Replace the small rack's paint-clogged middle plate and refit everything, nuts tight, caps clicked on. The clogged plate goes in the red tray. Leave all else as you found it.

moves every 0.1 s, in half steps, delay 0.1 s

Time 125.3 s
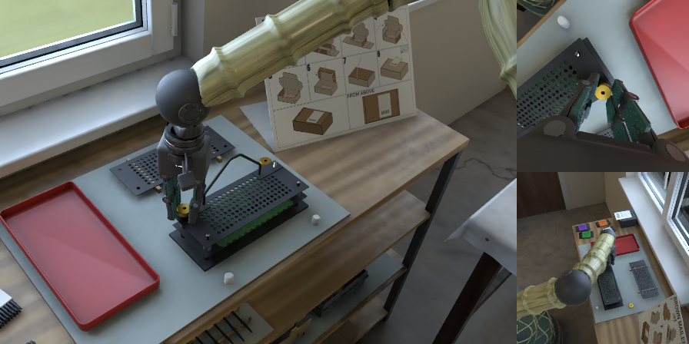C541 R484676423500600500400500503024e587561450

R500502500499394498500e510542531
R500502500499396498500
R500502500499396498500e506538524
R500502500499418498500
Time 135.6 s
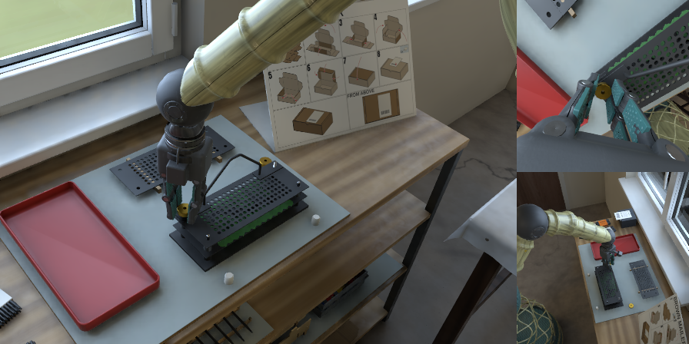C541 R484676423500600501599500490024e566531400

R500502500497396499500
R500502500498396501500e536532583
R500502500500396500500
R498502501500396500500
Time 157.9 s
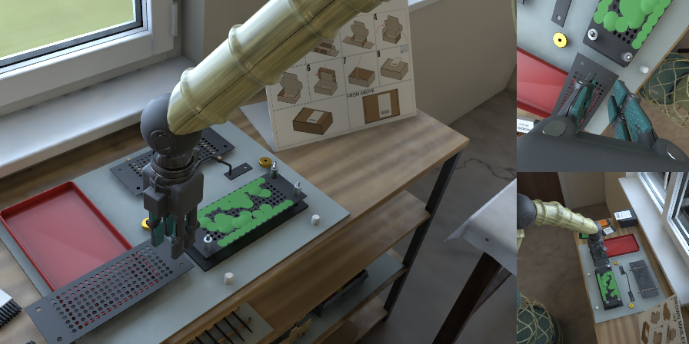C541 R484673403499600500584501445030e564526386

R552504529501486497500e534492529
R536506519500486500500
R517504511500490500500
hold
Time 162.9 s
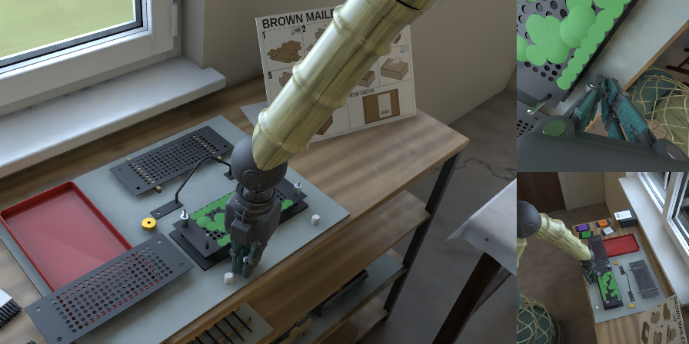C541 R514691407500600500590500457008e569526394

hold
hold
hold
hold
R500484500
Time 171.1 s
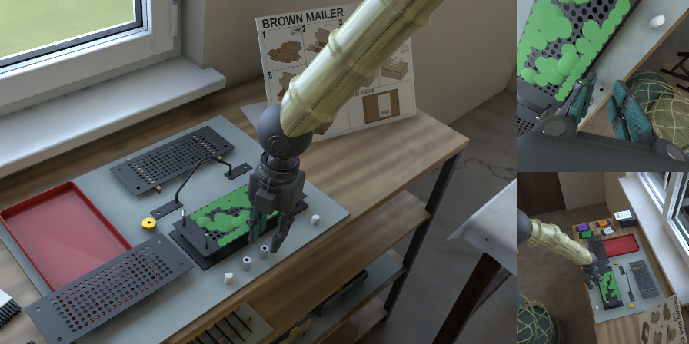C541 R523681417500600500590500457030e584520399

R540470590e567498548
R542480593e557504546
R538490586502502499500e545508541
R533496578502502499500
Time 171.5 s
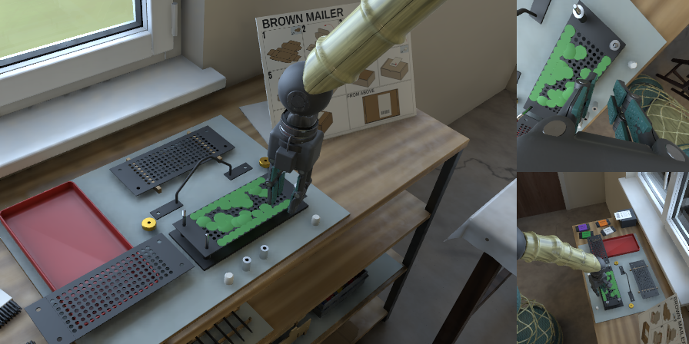C541 R531674436500600499590500457030e599519408

R528502560
R517504541
R508504519
R502502504
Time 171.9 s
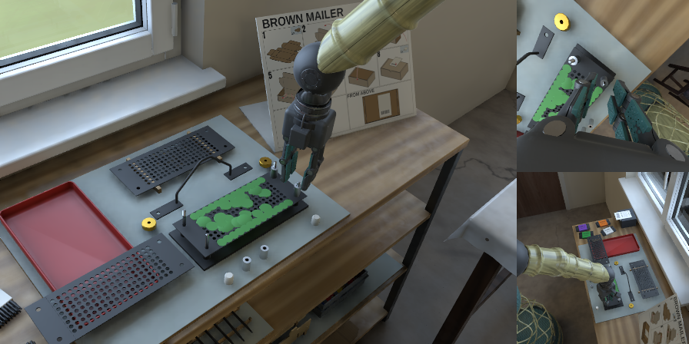C541 R537674449500600500590500456030e605521415

R500500500
hold
hold
R501502497
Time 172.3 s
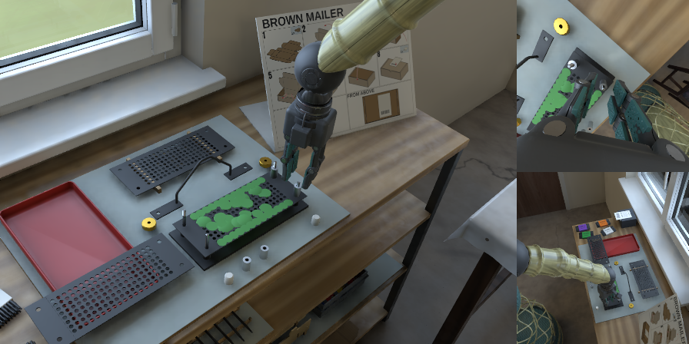C541 R538674450500600500590500456030e605521415

R500508496
R501524497
R500538500
R500536500
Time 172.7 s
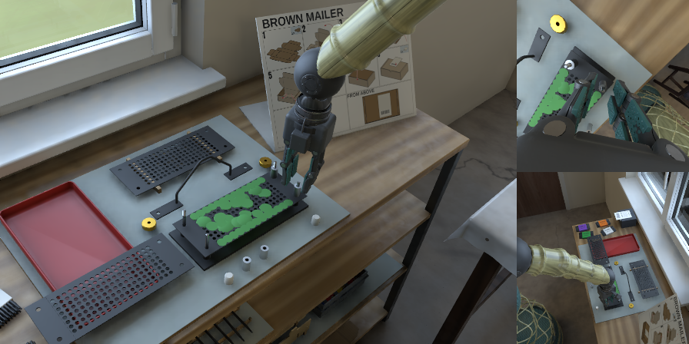C541 R538678450500600500590500456030e603522416

R500526500
R501516497
R499510498
R500506500
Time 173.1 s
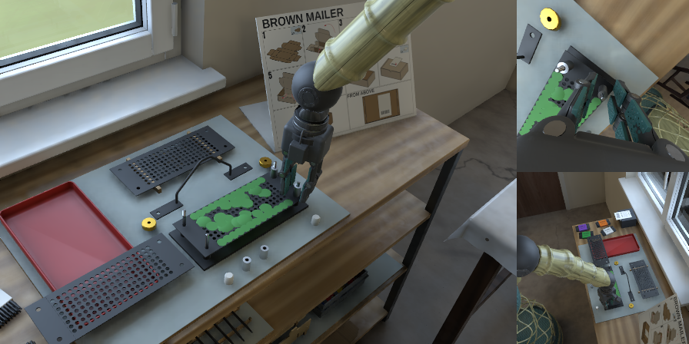C541 R538683450500600500590500456030e598525418

hold
hold
hold
hold
R500498500500500500477
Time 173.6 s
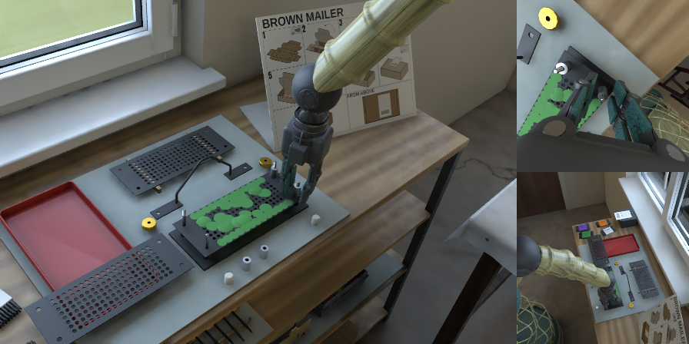C541 R538683450500600500590500456030e598525418

Re506502506
hold
R498500501500500500497
hold
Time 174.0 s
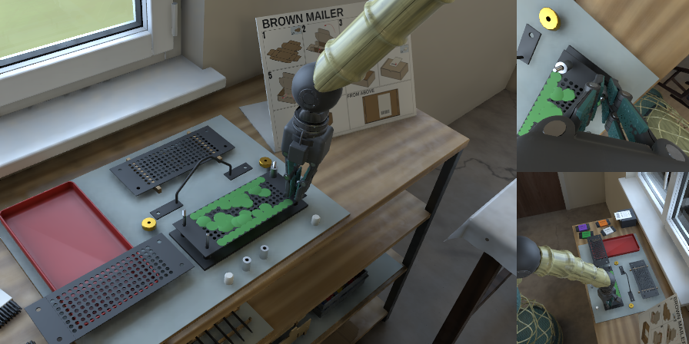C541 R538683450500600500590500456009e599525419

R499500498500500500497
hold
hold
R500482500
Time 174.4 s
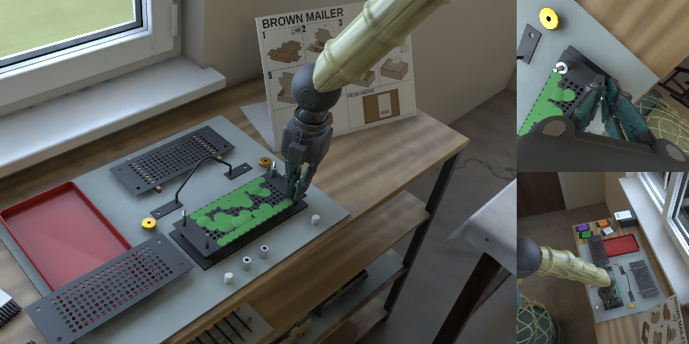C541 R538683450500600500590500456008e598526419

R500462500
R501438497
R502428492e548468471
R504454461e529472466
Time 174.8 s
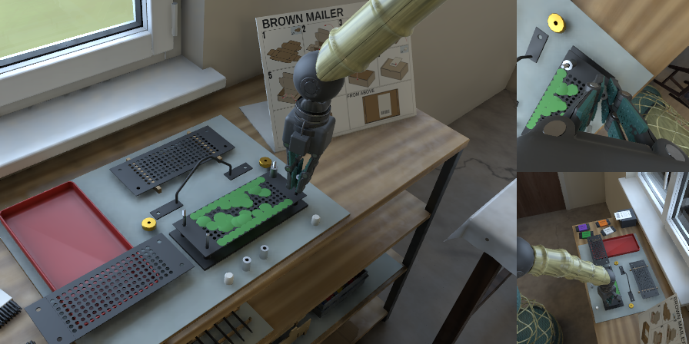C541 R538676450500600500590500456008e603522416

R506496428e497480461
R506540419e462494468
R506566431e441508484
R504574457e436520503
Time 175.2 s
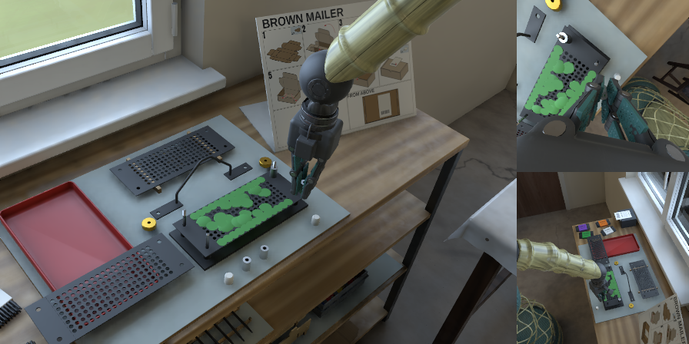C541 R539673437500600500590500456008e603518408

R503568480e442526515
R502552492e459524518
R501536497e473520513
R500522500e484512509
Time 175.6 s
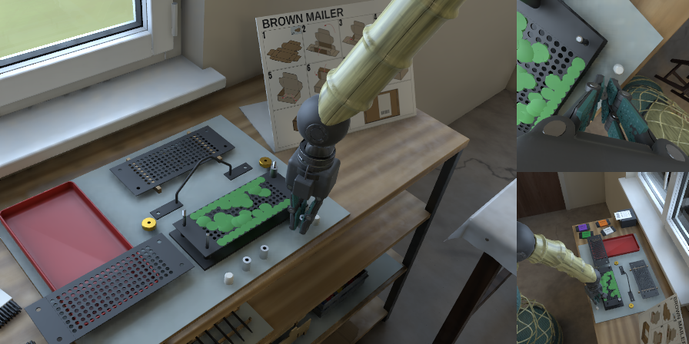C541 R540688431500600500590500456008e591522410

R498512501e489506506
R500504500e495502503
hold
hold
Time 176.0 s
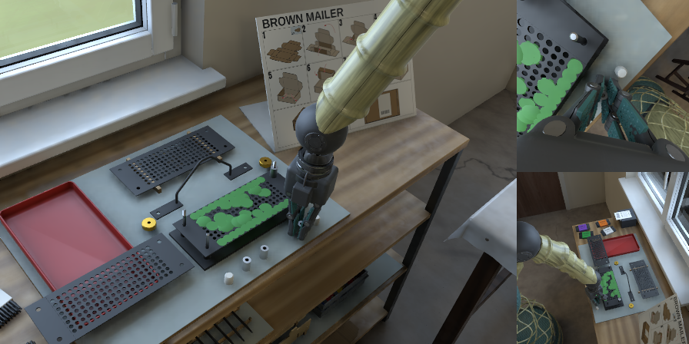C541 R540691431500600500590500456008e588524411

hold
R500500500500500500522
hold
hold
hold
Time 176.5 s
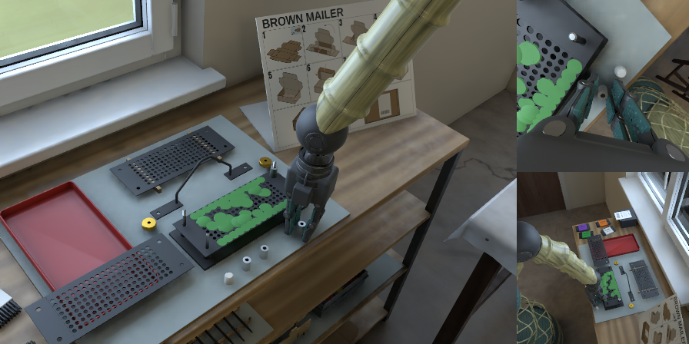C541 R540691431500600500590500456031e588524411

hold
hold
R499488498
R499472498
R500456500
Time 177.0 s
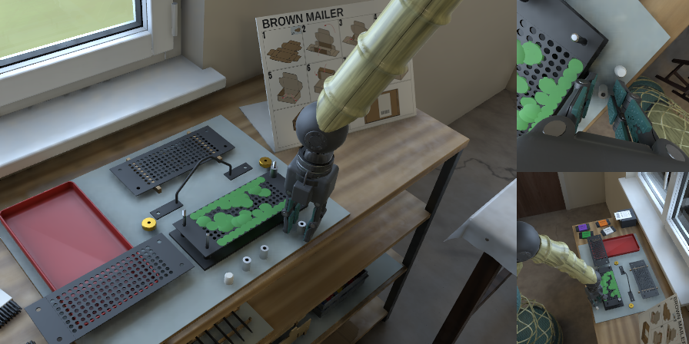C541 R540690431500600500590500456030e589524411

R499446503e547476486
R489438522e552480495
R480436547e549488507
R469450574e533504527
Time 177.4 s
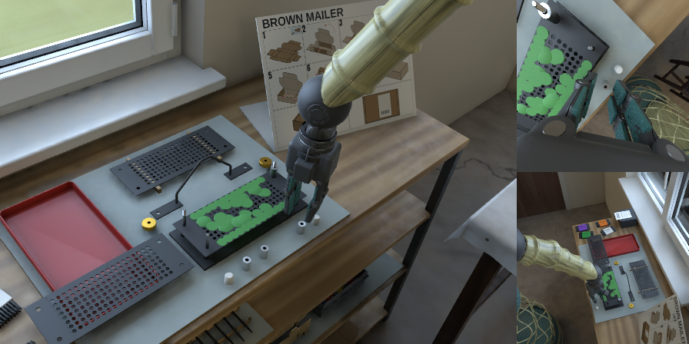C541 R538677435500600500590500456030e598519408

R460470590e512520543
R456486595e496530548
R461496587e488532545
R472502565e485528535
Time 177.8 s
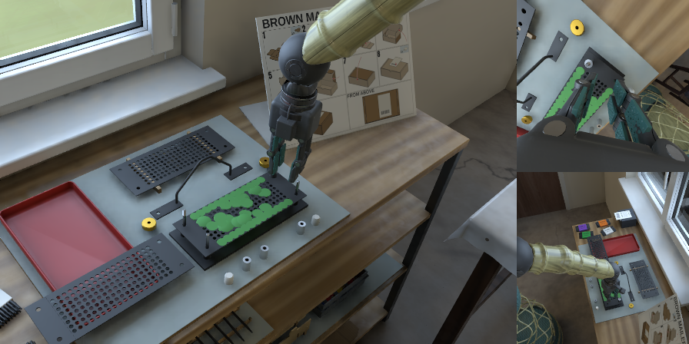C541 R530671454500600499590499456030e602523416

R481508545
R489508522
R496502505
hold
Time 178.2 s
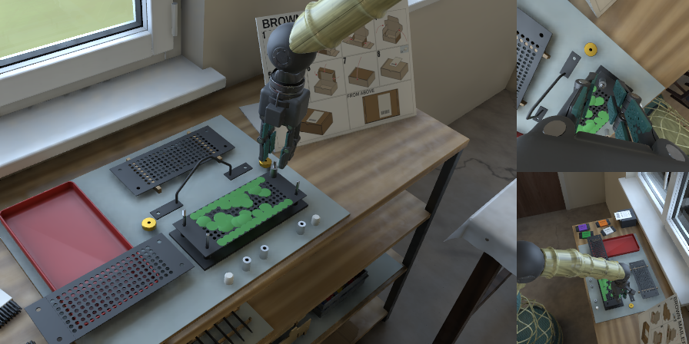C541 R526673463500600500590499456030e600527422

hold
hold
hold
R500502500
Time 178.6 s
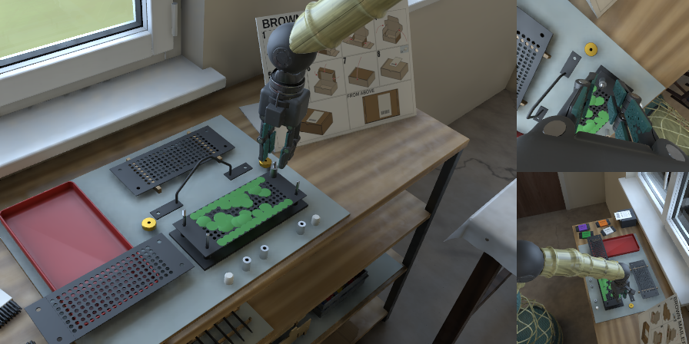C541 R526673462500600500590500456030e599527422

R499508503
R499528503500502500500
R498544501
R500544500
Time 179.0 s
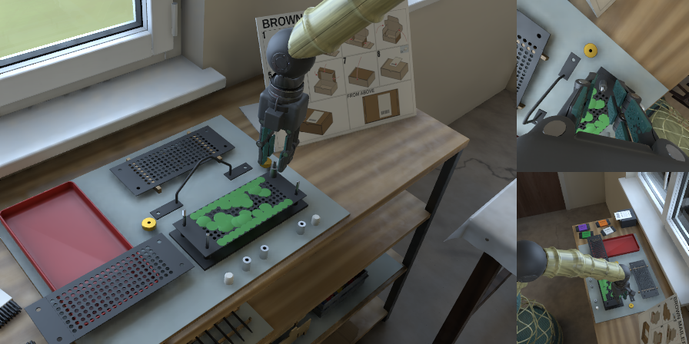C541 R526677463500600500589500455030e598529423

R500530500
R501518497
R499510498
hold
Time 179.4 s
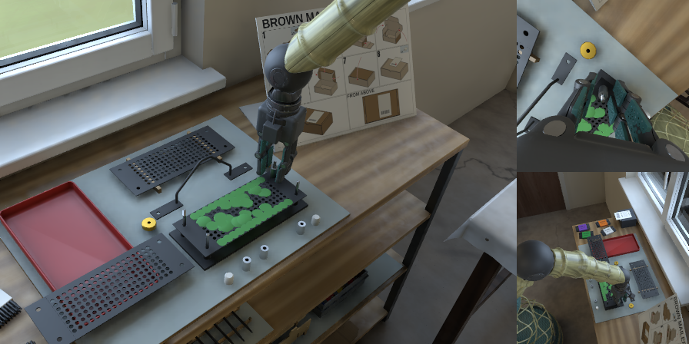C541 R526683463500600500589500455030e593532425

hold
hold
hold
R500500500500500500477
hold
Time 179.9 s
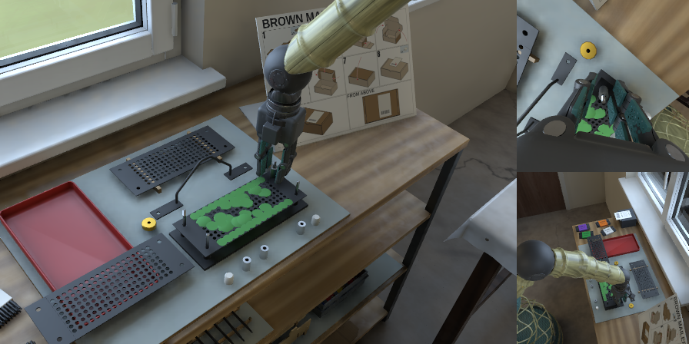C541 R526683463500600500589500455030e593532425

hold
hold
R500500500500500500497
hold
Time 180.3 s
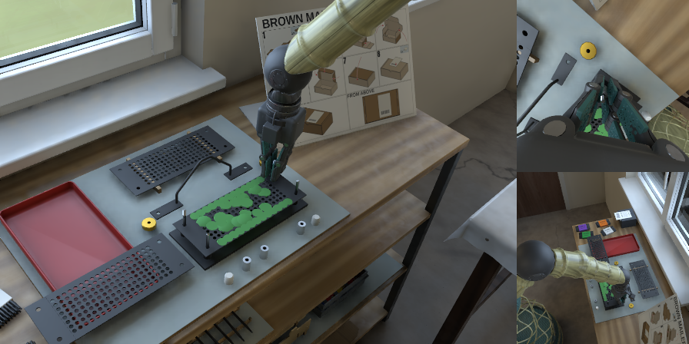C541 R526683463500600500589500455009e593532425

hold
R501484497e513494500
R501466497
R500454500
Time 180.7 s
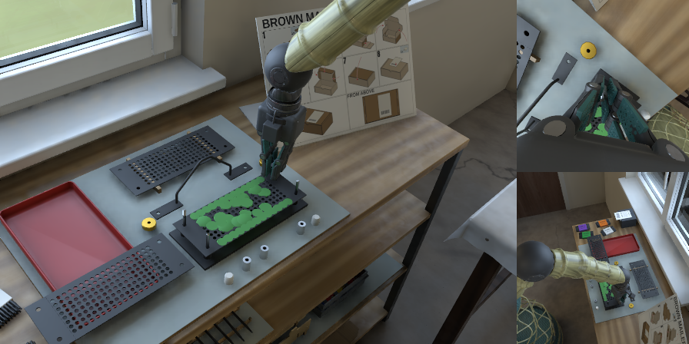C541 R526681463500600500589500455008e594532426

R500452500
R499450498
R501450493
R505466463e521476475
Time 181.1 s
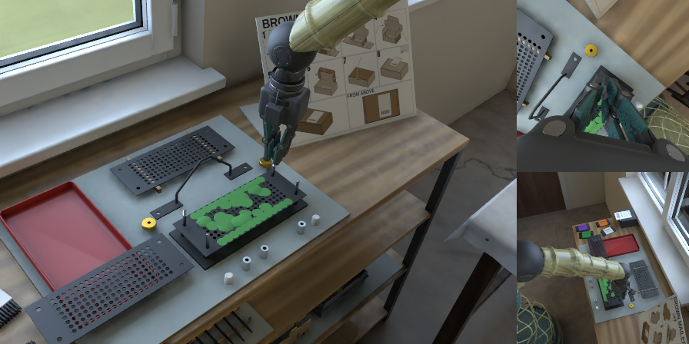C541 R526671463500600500589500455008e599527422

R510488431
R513504411
R514514404
R515524406
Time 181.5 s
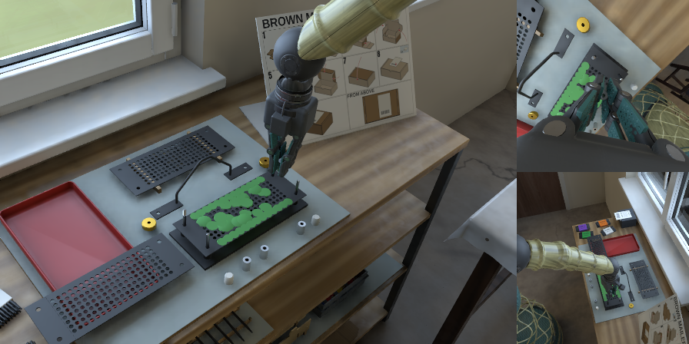C541 R528669447500600500589500455008e601521414

R513534411e475488463
R511548419e464500476
R510560431e452510483
R507562455e447518495
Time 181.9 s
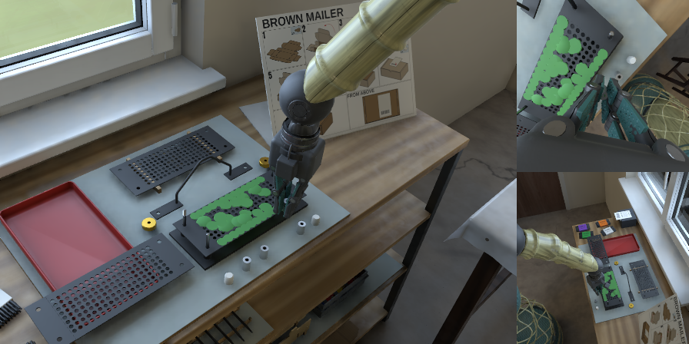C541 R531678428500600500589500455008e595519405

R504556477500500500500e452522508
R501546493
R501534497
R500520500
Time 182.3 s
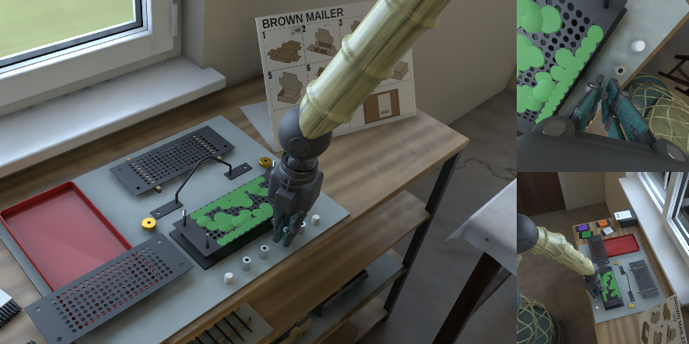C541 R532689424500600500589500455008e584523405

R500512500
hold
hold
R500502500500500500521
hold
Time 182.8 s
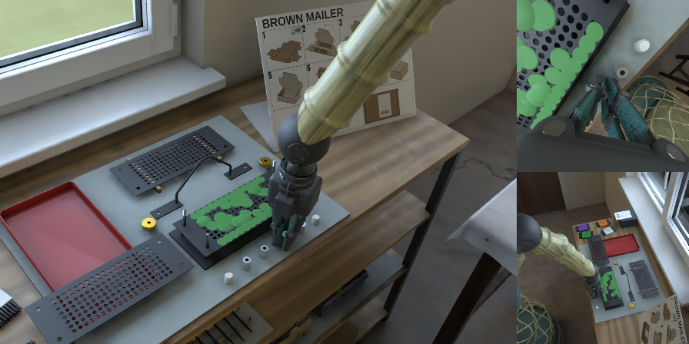C541 R532691424500600500589500455008e581525406

hold
hold
R499498498
hold
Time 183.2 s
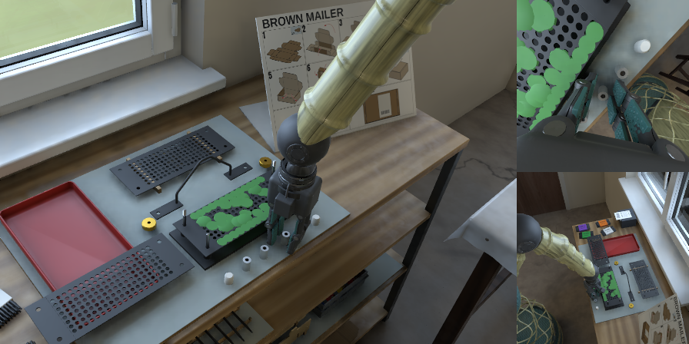C541 R532692424500600500589500455030e581525406

hold
hold
R500490500
R500482500
R502474499
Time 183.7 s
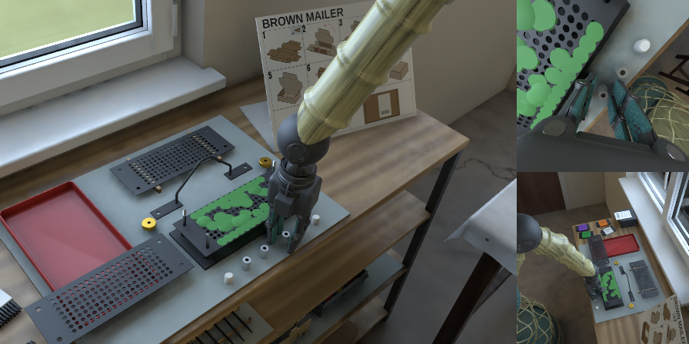C541 R532691424500600500589500455029e582524406

R502472499
R499482498
hold
R500500500
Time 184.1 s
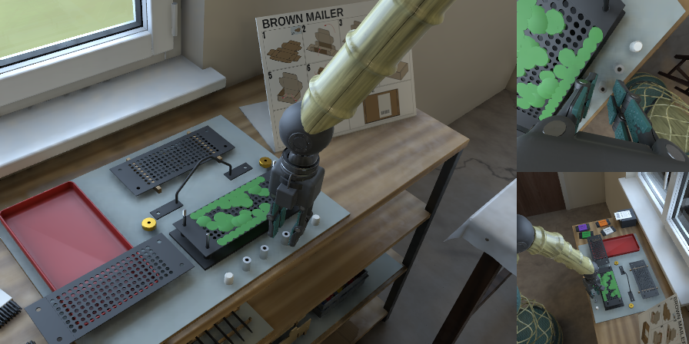C541 R532686424500600500589500455029e586522404

hold
hold
hold
R496478502500510500540
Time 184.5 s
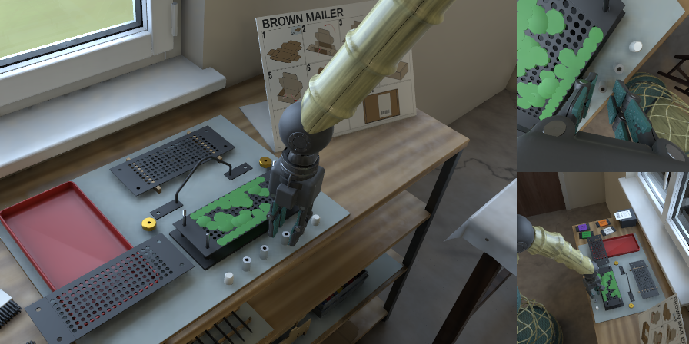C541 R532686424500600500589500455029e586522404

R489456506500520500540
R468440517500522500540e525484484
R445438532500522500540e513492491
R429452545500524500540e489504497
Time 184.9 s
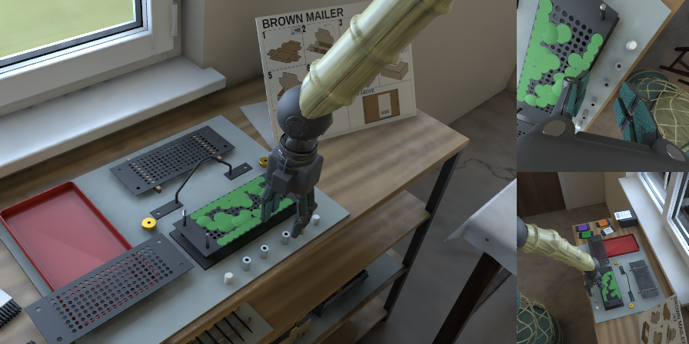C541 R529678426500600500584500445066e590519401

R425468546500524500540
R438484536500524500500
R457494526500522500500
R478498514501512502500
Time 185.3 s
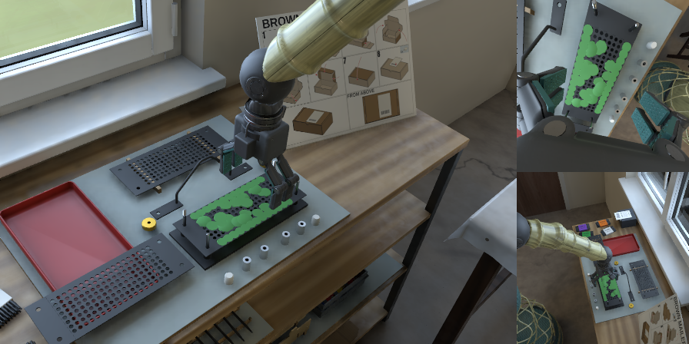C541 R514670435501600500572499431112e585520400

R493500504501504502500
R500500500
hold
R500502500
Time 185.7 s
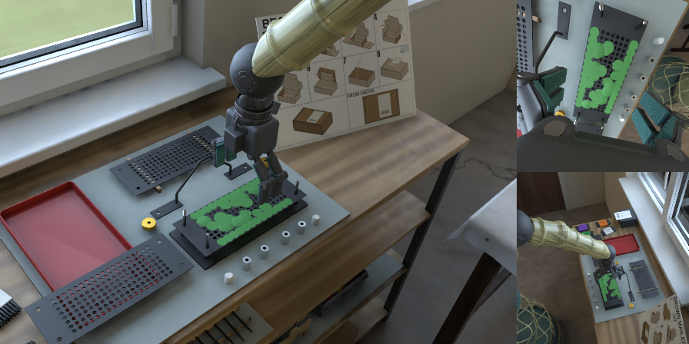C541 R511670437500600500568500427112e582521400

R500514500
R500530500
R498550501
R498562501e466530525
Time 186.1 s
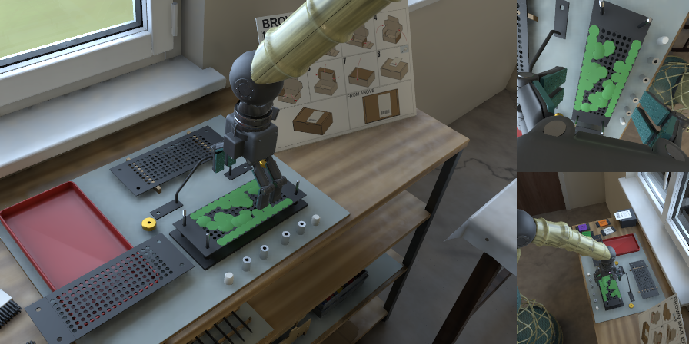C541 R511675437500600500568500427112e580523401

R500560500e469530526
R500552500
R500536500
R500522500
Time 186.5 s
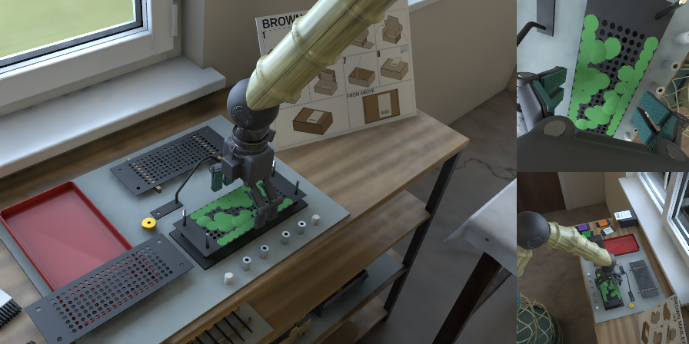C541 R511687437500600500568500427112e573529406

R500514500
R502508499
R499504498
R499500498
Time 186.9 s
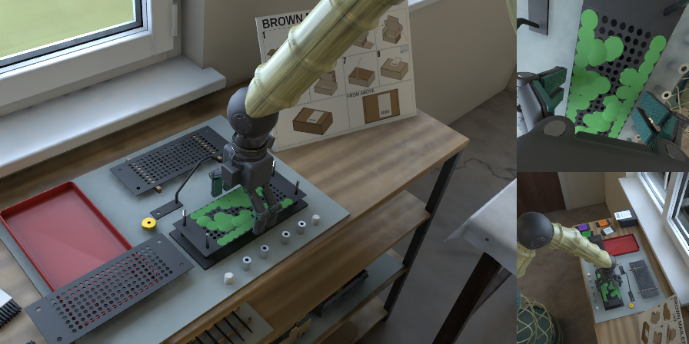C541 R511690437500600500568500427112e571531407

hold
hold
R500500500500500500460
R500500500500500500460
R500500500500500500460
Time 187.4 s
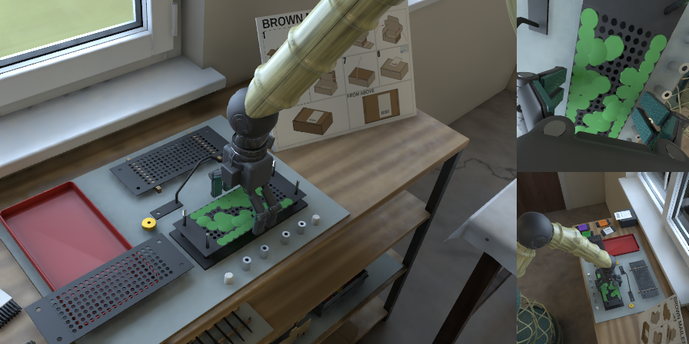C541 R511690437500600500568500427111e570531407

R500498500500500500460
R500498500500500500490
R500498500500500500490
R500498500500500500490
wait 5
R499498498
hold
hold
hold
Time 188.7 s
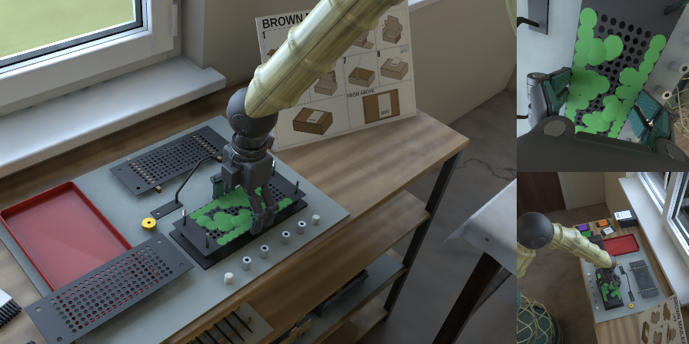C541 R511690437500600500568500427099e570531407

R500482500
R501464497
R501452497
R501446497
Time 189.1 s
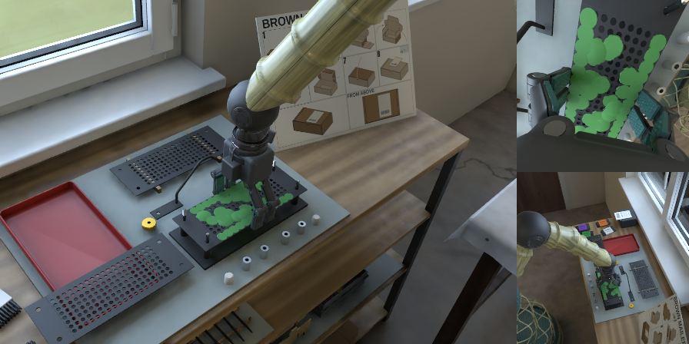C541 R511685437500600500568500427099e572529405

R500444500e534474488
R496446500500496500500e534478491
R477460495500484500500e515492499
R454476491500474500500e497506506
